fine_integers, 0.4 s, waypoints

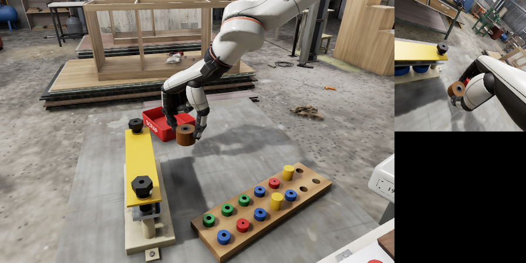R 512 -446 935, 0 0 -100, 41 -91 0, 29, tips 21 30 177, 21 96 178, 9 64 89, -14 61 79, -31 60 72. Base. Camera 815 68 1284, -48 -71 -52, -83 56 -1
51217,-44588,93522,-30678,-6637,-75,2922,2145,2953,17657,2120,9598,17787,912,6413,8850,-1410,6082,7942,-3113,5952,7214,0,0,0

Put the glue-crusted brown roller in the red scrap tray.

47882,-60049,94839,-30520,-7611,23,1417,2297,4864,17328,2395,7791,17363,914,6332,8900,-1429,6122,7912,-3056,5949,7213,-16,5,1
